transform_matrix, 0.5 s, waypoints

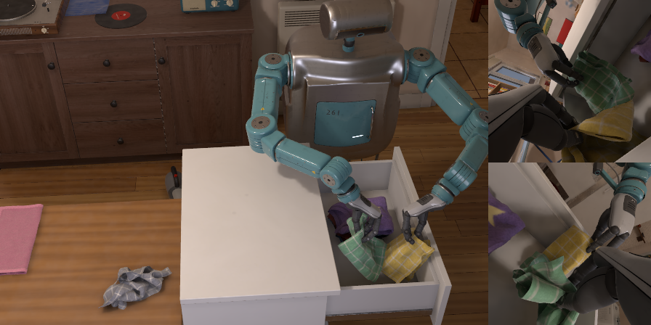R 644 -23 191, 24 -11 -96, 19 98 -7, 0, tips 14 36 126, 21 49 125, 3 49 126. L 673 108 202, 40 -15 -91, -15 96 -22, 0, tips 15 -37 126, 21 -50 126, 4 -49 125. Base. Camera 1959 -393 1600, -76 2 -65, 4 100 -2
right matrix: -0.952 0.189 0.241 0.644 0.166 0.980 -0.112 -0.023 -0.258 -0.066 -0.964 0.191; gripper: 0.000; thumb: 0.014 0.036 0.126; index: 0.021 0.049 0.125; middle: 0.003 0.049 0.126
left matrix: -0.904 -0.155 0.399 0.673 -0.229 0.963 -0.145 0.108 -0.361 -0.222 -0.906 0.202; gripper: 0.000; thumb: 0.015 -0.037 0.126; index: 0.021 -0.050 0.126; middle: 0.004 -0.049 0.125
base: 0.000 0.000 0.000

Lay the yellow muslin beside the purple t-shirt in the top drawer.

right matrix: -0.951 0.190 0.244 0.644 0.168 0.980 -0.106 -0.024 -0.259 -0.060 -0.964 0.168; gripper: 0.001; thumb: 0.016 0.050 0.122; index: 0.021 0.042 0.122; middle: 0.004 0.044 0.124
left matrix: -0.902 -0.155 0.402 0.673 -0.234 0.960 -0.155 0.104 -0.362 -0.234 -0.902 0.201; thumb: 0.016 -0.050 0.122; index: 0.020 -0.042 0.123; middle: 0.004 -0.046 0.124
base: 0.000 -0.001 0.000
